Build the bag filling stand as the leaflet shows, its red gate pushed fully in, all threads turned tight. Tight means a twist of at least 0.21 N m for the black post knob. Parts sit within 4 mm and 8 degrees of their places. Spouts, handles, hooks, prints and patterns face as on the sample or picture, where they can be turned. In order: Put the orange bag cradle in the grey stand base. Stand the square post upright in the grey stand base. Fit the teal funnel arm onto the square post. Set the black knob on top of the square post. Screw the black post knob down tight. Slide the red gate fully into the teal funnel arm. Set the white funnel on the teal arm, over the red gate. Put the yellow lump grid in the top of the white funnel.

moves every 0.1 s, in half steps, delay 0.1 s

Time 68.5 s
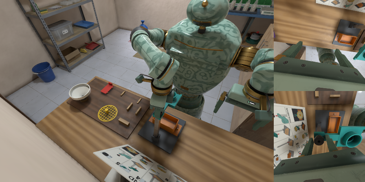C546 R513614328499600498525502597041e498567399 L578608313501600500420501559110e649564323

R500500502500392502500
R500498502500392502500
R500498500500390502500
R500498500500392502500
R500498502502392502500
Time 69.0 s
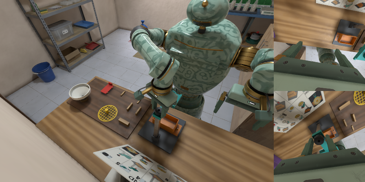C546 R513614328499600498432501573041e498566399 L578608313501600500420501559110e649564323

R502498502502392502500
R502498500500392502500
R500498500500392502500
R500498502500392502500
R500498502500390502500
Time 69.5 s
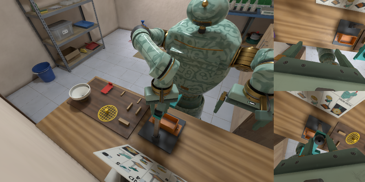C546 R513614328499600498402498482041e499566399 L578608313501600500420501559110e649564323

R500498502502390502500
R500500502502392502500
R502500502502392502500
R500498502500390502500
R500498500500392502500
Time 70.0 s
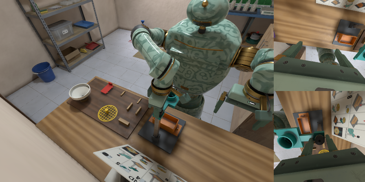C546 R513614328499600498472498404041e499565399 L578608313501600500420501559110e649564323

R500498500502390502500
R500500500502390502500
R502500502502392502500
R500498502500416500500
R500498502500458500500
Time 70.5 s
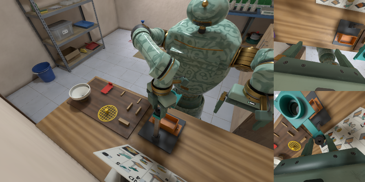C546 R513614328499600498558499419041e499565399 L578608313501600500420501559110e649564323

hold
hold
R502498502500500500480
hold
hold
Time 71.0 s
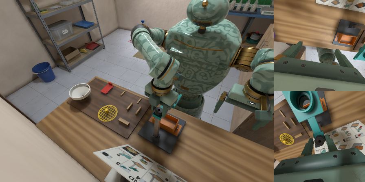C546 R513614328499600498573499431029e499565400 L578608313501600500420501559110e649564323

R500498500
R500498500500524500500
R500498502500568500492
R500498502498598498500
R500498502498608498500
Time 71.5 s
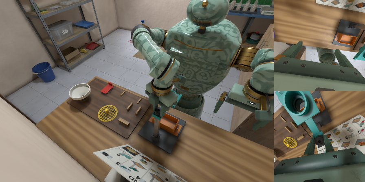C546 R513614328499600498555499417029e499565399 L578608313501600500420501559110e649564323

R500498502500608498500
R500498502500608498500
R500498502500610498500
R500498502500610498500
R500498502500608500500
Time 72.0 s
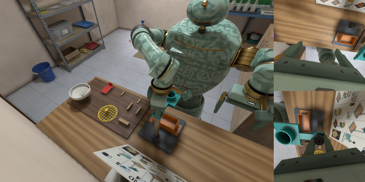C546 R513614328499600497460497408029e499565399 L578608313501600500420501559110e649564323

R502498502500608500500
R502498502500610498500
R502498504498610498500
R502498504498610498500
R502498504500608498500
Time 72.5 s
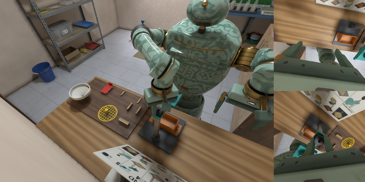C546 R513614328498600497400498494029e499565399 L578608313501600500420501559110e649564323

R502498502500608498500
R502498504498610498500
R502498504498610498500
R502498504500608498500
R502498502500608498500
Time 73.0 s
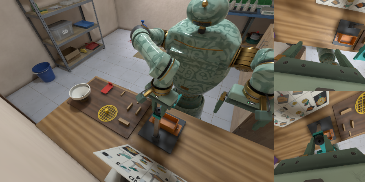C546 R513614328499600497434501575029e499566399 L578608313501600500420501559110e649564323

R502498502500610498500e498508498
R502498502498610498500
R500498502498608498500
R500498502498610496500
R500498502498610496500
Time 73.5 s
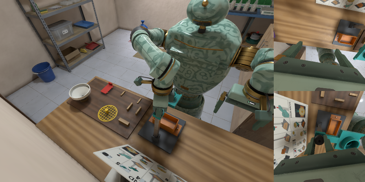C546 R513614328498600498527503596029e498567399 L578608313501600500420501559110e649564323

R502498502498608498500
R502498502500608498500
R502498502498608498500
R500498502498608498500
R500498502498586498500
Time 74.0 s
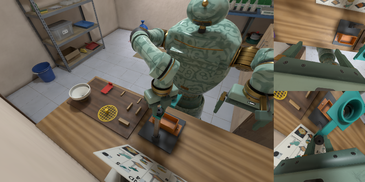C546 R513614328498600498596502529029e498568399 L578608313501600500420501559110e649564323

R500498502500542498500
R500498502500512498500
hold
R502498502
hold
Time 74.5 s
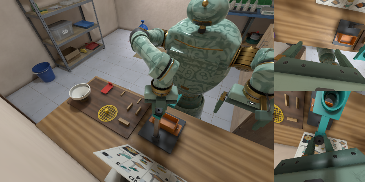C546 R513614328499600498599501490029e497568399 L578608313501600500420501559110e649564323

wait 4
R502498502500500500512
hold
hold
hold
R500500502500476500500
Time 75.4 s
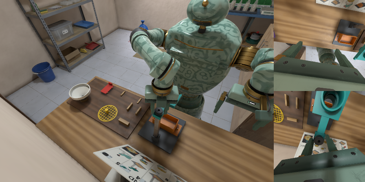C546 R513614328499600498599501490041e498568399 L578608313501600500420501559110e649564323

R500498502500432500500
R500498502500402502500
R500498502500394502500
R502498500502392502500
R500498500502392502500
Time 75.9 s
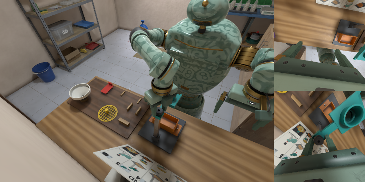C546 R513614328499600498581502558041e497568399 L578608313501600500420501559110e649564323

R500498502500392502500
R500498502500390502500
R500498502500392502500
R502498500500392502500
R500500500502390502500
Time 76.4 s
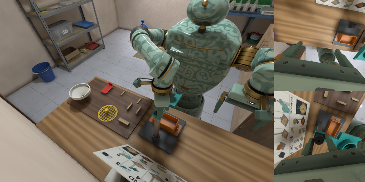C546 R513614328499600498495502600041e498567399 L578608313501600500420501559110e649564323

R500500502502392502500
R500498502500392502500
R500498502500390502500
R500498502500390502500
R502498500500390502500
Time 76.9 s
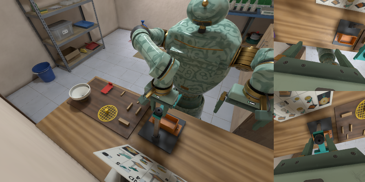C546 R513614328499600498409500540041e499566399 L578608313501600500420501559110e649564323

R500498500500392502500
R500498502502392502500
R500498502502392502500
R502498500500392502500
R502500500500390502500
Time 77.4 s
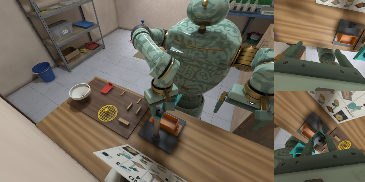C546 R513613328499600498411498454041e499565399 L578608313501600500420501559110e649564323

R500500502500390502500
R500498502502392502500
R500498502502392502500
R502498502502390502500
R500498502500390502500
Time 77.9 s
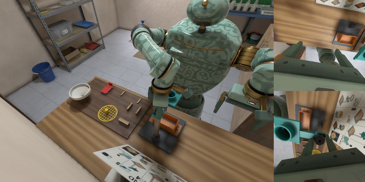C546 R513614328499600498492498400041e499565399 L578608313501600500420501559110e649564323

R500498500500392502500
R500500500502392502500
R500500502502416502500
R500500502500458500500
R500498502
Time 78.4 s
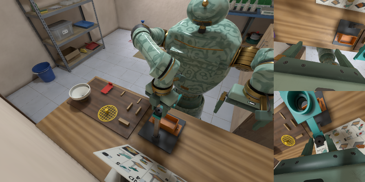C546 R513614328499600497571499430041e499565399 L578608313501600500420501559110e649564323

hold
R500498502502500500480
hold
hold
hold
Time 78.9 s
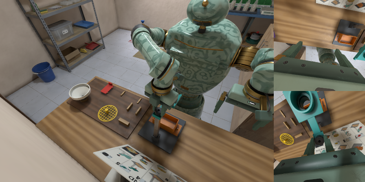C546 R513613328499600498573499431030e499565399 L578608313501600500420501559110e649564323

R502500500498526500500
R502500500498568500500
R500500502500596498500
R500500502498608498500
R500500502498610498500
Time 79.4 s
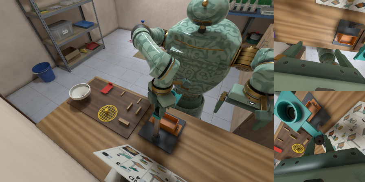C546 R513613328499600498529498404030e499565399 L578608313501600500420501559110e649564323

R500500502500610498500
R500500502500608498500
R500500502500608498500
R500500502500608498500
R502500504500608498500
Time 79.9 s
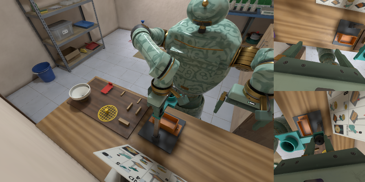C546 R513614327499600497435497424030e499565399 L578608313501600500420501559110e649564323

R502500504500610498500
R502500504500610498500
R502500504500610498500
R502500504500608498500
R504500504500610498500
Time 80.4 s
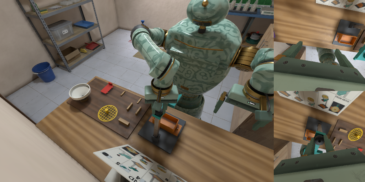C546 R513614327499600497401499514030e499565399 L578608313501600500420501559110e649564323

R504500504500610498500
R504500504500608498500
R504500504500608498500
R504500504500608498500e496510498
R504500504498610496500
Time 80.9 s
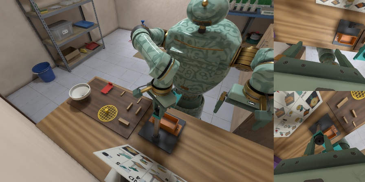C546 R513614328498600498459501591030e499566399 L578608313501600500420501559110e649564323

R504500504498608496500
R504498504500608496500
R504498502500608496500
R504498502500610498500
R502498502500610498500
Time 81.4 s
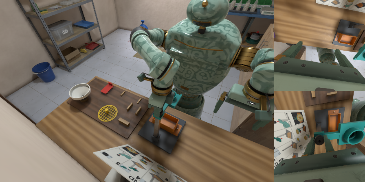C546 R513614328499600498554503584029e498567399 L578608313501600500420501559110e649564323

R502498504498610498500
R502498504498608496500
R500498502500608496500
R500498502500586498500
R502498502500542498500
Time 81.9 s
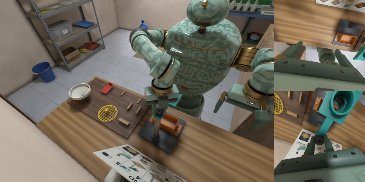C546 R513614328499600498600501500029e497568399 L578608313501600500420501559110e649564323

hold
hold
R500498502500500498512
hold
hold
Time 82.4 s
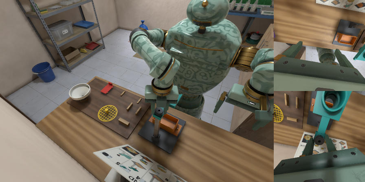C546 R513614328499600497600501490041e497568399 L578608313501600500420501559110e649564323

hold
R500500502500494500500
R500500502500456502500
R500498502502414502500
R502498500502394502500
R502498500500392502500
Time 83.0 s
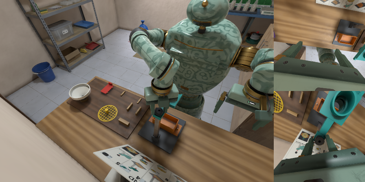C546 R513614328499600498598501522041e498568399 L578608313501600500420501559110e649564323

R500498502500392502500
R500498502500392502500
R500498502502390502500
R500498502502390502500
R500498500500392502500
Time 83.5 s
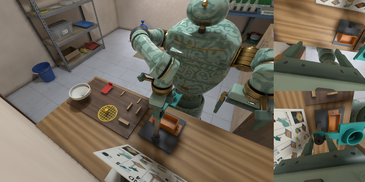C546 R513614328499600498535502594041e498567399 L578608313501600500420501559110e649564323

R500500500500392502500
R500500502500390502500
R502498502500390502500
R500498502500392502500
R500498500502392502500
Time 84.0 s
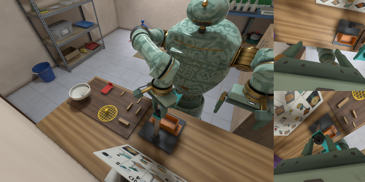C546 R513614328499600498439501579041e498566399 L578608313501600500420501559110e649564323

R500498500502392502500
R502498502500392502500
R502498502500390502500
R500498502500392502500
R500500500500390502500
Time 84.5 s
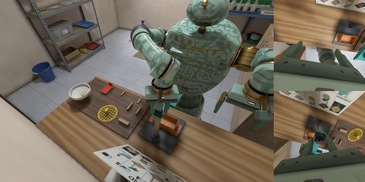C546 R513614328499600498400499492041e499566399 L578608313501600500420501559110e649564323

R500500500502392502500
R500498502502392502500
R502498502502390502500
R500498502500392502500
R500498502500392502500
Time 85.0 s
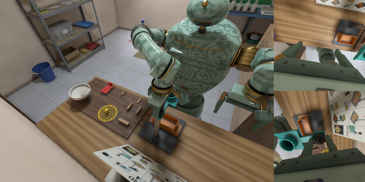C546 R513614328499600498454497411041e499565399 L578608313501600500420501559110e649564323

R500498502502390502500
R500500500502390502500
R500500500502392502500
R500500502502398502500
R500498502500436500500
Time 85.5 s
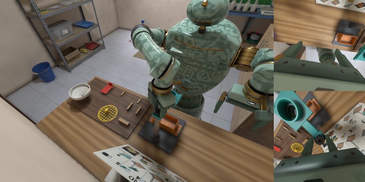C546 R513614328499600498550499414041e499565399 L578608313501600500420501559110e649564323

R502498502500476500500
hold
R500498500500502500480
hold
R500500502500500500500
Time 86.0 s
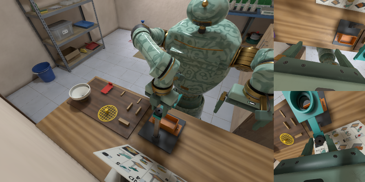C546 R513613328499600498572499431030e499565399 L578608313501600500420501559110e649564323

hold
R500500502500508500500
R500500502500544500500
R500500502500584498500
R500500502500602498500
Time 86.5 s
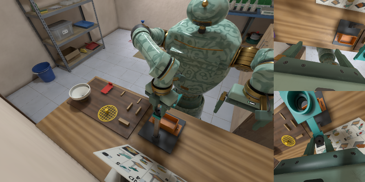C546 R513613328499600497563499422030e499565399 L578608313501600500420501559110e649564323

R500500502500608498500
R502500502500608498500
R502500502500606498500
R500500502500606498500
R500500502500608498500
